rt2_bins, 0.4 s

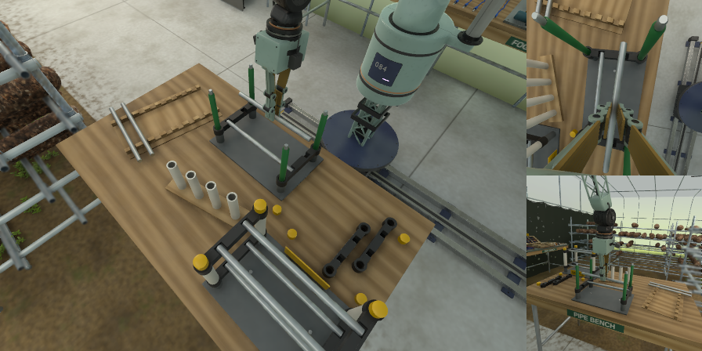R 774 -90 169, 15 4 -99, -99 1 -15, 14. Camera 1248 312 777, -39 -36 -85, -69 72 1

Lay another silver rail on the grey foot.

0 126 130 99 128 128 127 255
